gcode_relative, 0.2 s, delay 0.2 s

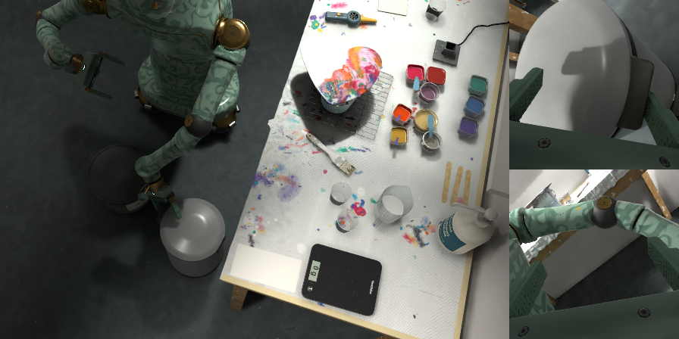R 435 -93 792, 6 99 -8, 89 -9 -45, 110. L 708 167 392, 50 55 -67, -11 -72 -68, 105. Camera 1225 528 2380, -37 -5 -93, -30 95 7

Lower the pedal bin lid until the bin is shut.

T2 G91 G1 X0.1 Y0.0 Z-3.5 A0.0 B0.0 C0.0 S104.7
